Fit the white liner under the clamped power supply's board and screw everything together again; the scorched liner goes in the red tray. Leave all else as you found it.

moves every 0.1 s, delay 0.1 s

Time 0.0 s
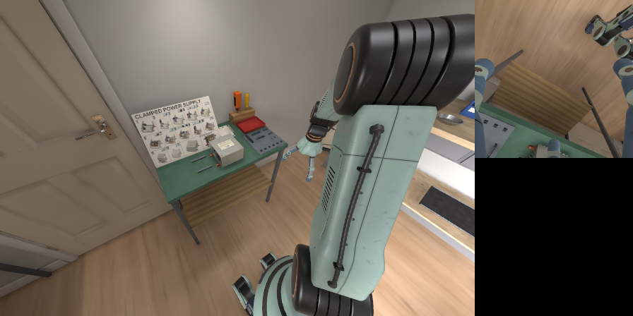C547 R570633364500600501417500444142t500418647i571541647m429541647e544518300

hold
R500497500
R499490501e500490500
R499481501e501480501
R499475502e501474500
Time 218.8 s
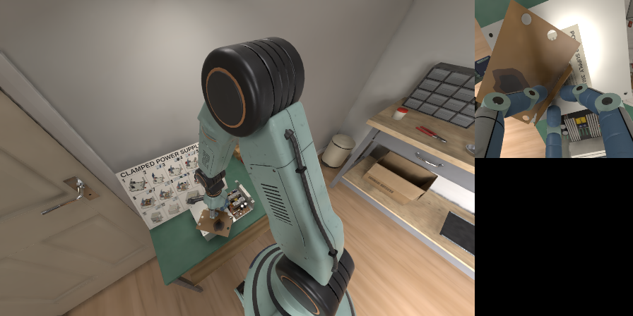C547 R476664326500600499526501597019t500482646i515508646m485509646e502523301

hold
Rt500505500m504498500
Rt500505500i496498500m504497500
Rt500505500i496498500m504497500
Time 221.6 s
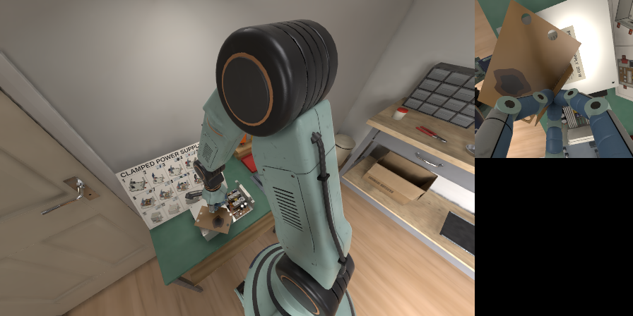C547 R476655326499600499525501597000t500492646i506504646m495504646e508518295

R500500499
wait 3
R507499511500508500500
R515498523500516500500
R522498533501523500500
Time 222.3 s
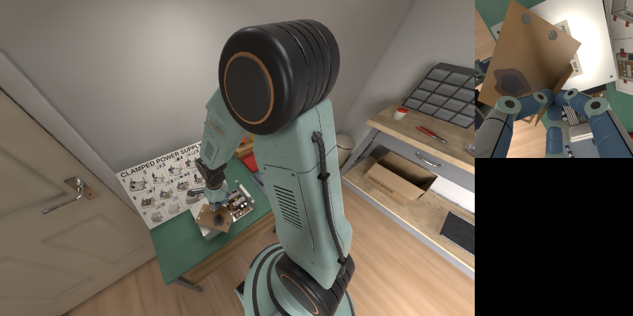C547 R478655329499600499533501594000t500492646i506504646m495504646e509518296

R526497539501528500500
R528496541501530500500
R529496543501531500500
R529497543501531500500
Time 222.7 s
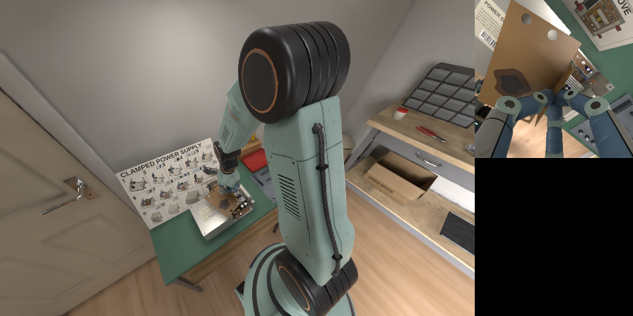C547 R490653346498600500569501572000t500492646i506504646m495504646e514519302

R529498543501531499500
R529500543501531499500
R528503541501530500500
R527508541501531500500
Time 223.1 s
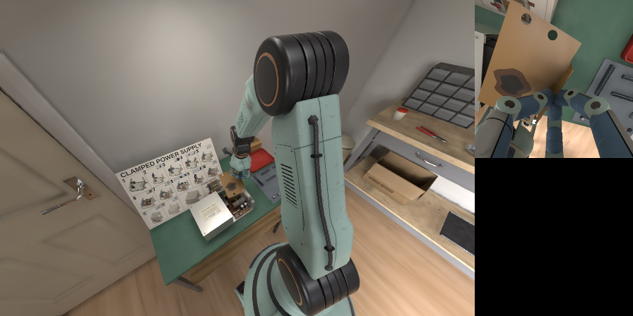C547 R503653365498600501595501533000t500492646i506504646m495504646e519523311

R527511541501531500500
R527515540501530500500
R527518539501531500500
R526521540501531501500
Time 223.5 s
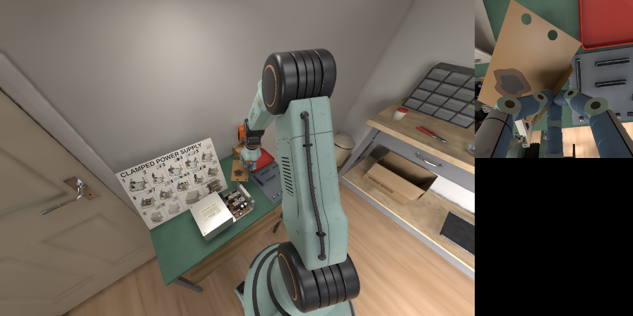C547 R515658383498600502599502486000t500492646i506504646m495504646e524530322

R526521540501531501500
R526521539501531500500
R526521539501531500500
R525522539501530501500
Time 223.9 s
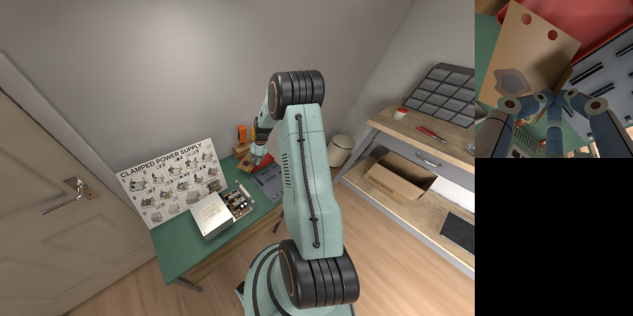C547 R527667400498600503581503442000t500492646i506504646m495504646e529542335

R524522535501528501500
R517527525501520500500
R508530514501510500500
R502526505501504500500
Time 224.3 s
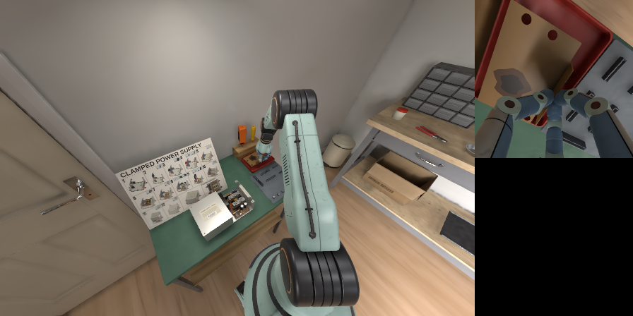C547 R536678413498600503556504417000t500492646i506504646m495504646e535556345

R500517501
R500509500
R500503500
hold
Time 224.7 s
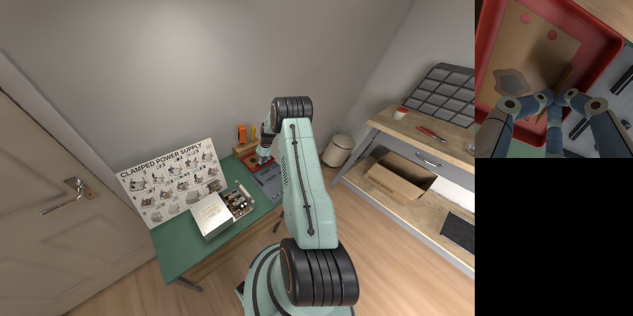C547 R536685414498600504554505416000t500492646i505504646m495504646e535562349

hold
Rt500508496i491494494m510494494
Rt500499500i499500500m501500500
Rt500498500i502501500m498501500
Rt500496500i503502500m496502500
Rt500495500i504502500m495502500
Rt500495500i504502500
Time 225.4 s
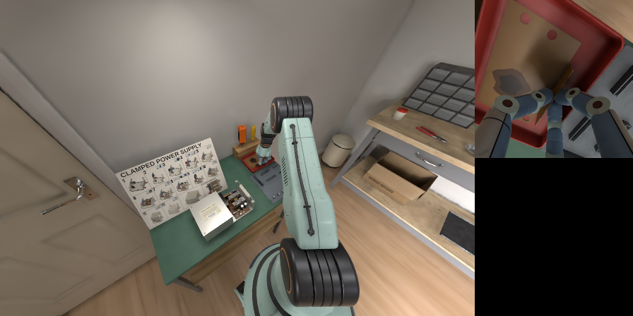C547 R536685414498600504554505416004t500489647i508506646m493506646e535562348

Rt500498500m497501500
Ri502501500m498501500
hold
Ri501500500
hold
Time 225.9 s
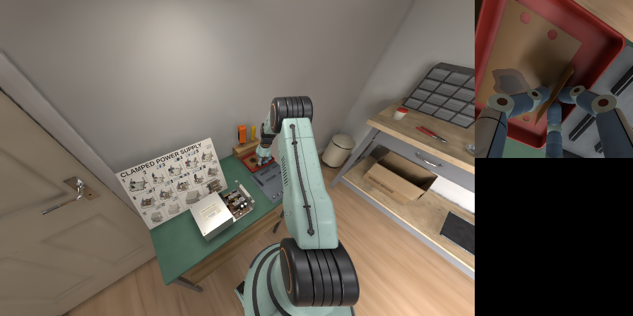C547 R536685414498600504555505416013t500486647i512508646m488508646e535562348

hold
R499484500t500488500i511506500m489506500
R499468501500497500500t500476500i521512500m479512500
R498466501500487500500t500475500i523513500m477512500
R497474502500476499500i516509500m484509500
